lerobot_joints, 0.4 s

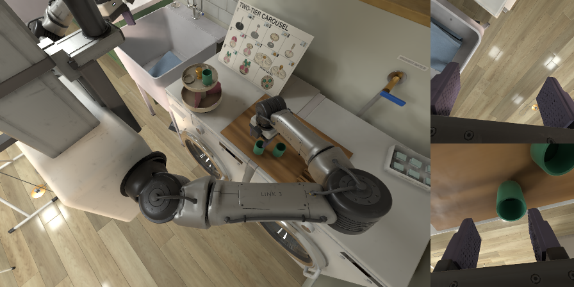R joints 108 57 -119 122 -89 73 75, 431 -271 110, 0 0 -100, -20 -98 0, 59. L joints 70 75 -36 121 109 -111 -20, 374 377 319, 7 -19 -98, -94 -34 0, 94. Torso joints 474. Base. Camera 37 -388 770, 35 31 -88, 64 -77 -2
{"right_j1.pos": 108.2, "right_j2.pos": 57.0, "right_j3.pos": -119.5, "right_j4.pos": 122.5, "right_j5.pos": -89.2, "right_j6.pos": 72.8, "right_j7.pos": 74.7, "right_grip.pos": 63, "left_j1.pos": 70.3, "left_j2.pos": 74.7, "left_j3.pos": -35.9, "left_j4.pos": 120.7, "left_j5.pos": 109.5, "left_j6.pos": -111.2, "left_j7.pos": -20.3, "left_grip.pos": 100, "t1.pos": 474.2, "forward.pos": 0.0, "left.pos": 0.0, "turn_left.pos": 0.0}

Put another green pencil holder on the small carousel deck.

{"right_j1.pos": 107.2, "right_j2.pos": 58.6, "right_j3.pos": -120.6, "right_j4.pos": 122.2, "right_j5.pos": -90.8, "right_j6.pos": 71.8, "right_j7.pos": 67.3, "right_grip.pos": 63, "left_j1.pos": 70.3, "left_j2.pos": 74.7, "left_j3.pos": -35.9, "left_j4.pos": 120.7, "left_j5.pos": 109.4, "left_j6.pos": -111.2, "left_j7.pos": -20.3, "left_grip.pos": 100, "t1.pos": 474.3, "forward.pos": -0.1, "left.pos": 0.1, "turn_left.pos": 0.0}
